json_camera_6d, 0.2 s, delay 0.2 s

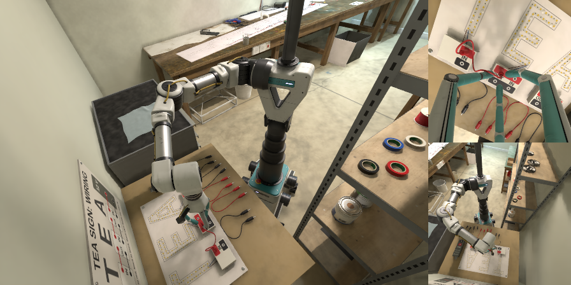R -47 310 760, 9 73 68, -51 -55 66, 28, tips 0 -20 199, 18 10 199, -18 10 200. Base. Camera 835, -11 -69 -72
{"arm": {"position": [-0.047, 0.310, 0.760], "rotation": [-0.856, 0.406, -0.319, -0.508, -0.552, 0.661], "gripper": 0.028, "thumb": [0.000, -0.020, 0.199], "index": [0.018, 0.010, 0.199], "middle": [-0.018, 0.010, 0.200]}, "base": [0.000, 0.000, 0.000]}

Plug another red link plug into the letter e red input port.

{"arm": {"position": [0.015, 0.255, 0.786], "rotation": [-0.855, 0.415, -0.311, -0.510, -0.561, 0.652], "gripper": 0.026, "thumb": [0.000, -0.019, 0.199], "index": [0.016, 0.010, 0.199], "middle": [-0.017, 0.010, 0.200]}, "base": [0.000, 0.000, 0.000]}
